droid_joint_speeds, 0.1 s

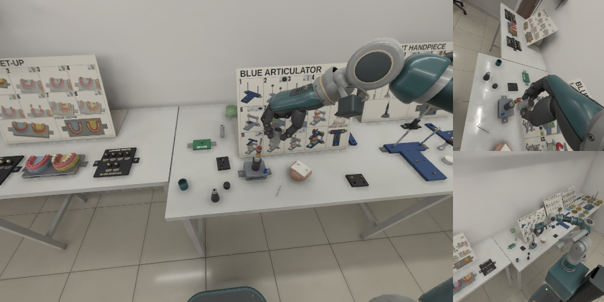R joints 121 73 -108 119 113 -57 -15, 449 -172 204, 3 4 -100, 53 85 5, 16, tips 15 31 124, 24 61 125, 6 63 125, -10 43 56, -22 42 51. Torso joints 561. Base. Head -6 49. Camera 130 -12 520, 65 -6 -75, -10 -100 0

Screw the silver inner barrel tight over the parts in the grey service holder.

[-0.09, -0.30, 0.09, -0.21, 0.13, 0.02, -0.17, 0.99, 0.000, 0.000, 0.000, 0.000, 0.000, 0.000, 0.000, 0.000, 0.000, 0.000, 0.000, 0.000, 0.000, 0.000, 0.000, 0.000, 0.000, 0.000, 0.00, 0.00, 0.00]
